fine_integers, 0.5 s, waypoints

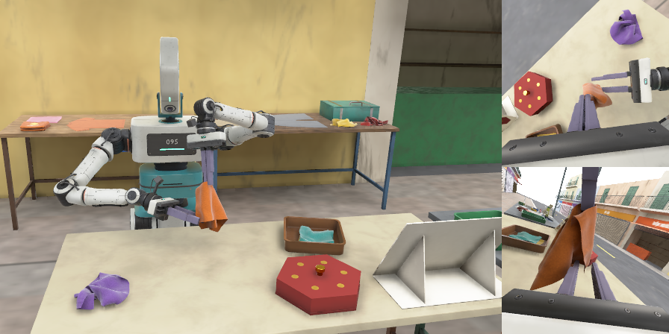R 582 58 961, 59 80 -14, 80 -54 26, 30. L 550 96 1086, 38 0 -93, -50 -84 -21, 2. Base. Camera 2008 -117 1606, -93 23 -30, 23 97 4
58238,5830,96102,-17295,-11780,-17134,2996,54969,9617,108584,-28570,8442,-5578,182,0,0,0

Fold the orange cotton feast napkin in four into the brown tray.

58524,6174,96102,-17372,-11705,-17053,2996,55052,9677,108643,-28576,8433,-5581,0,-1,3,1
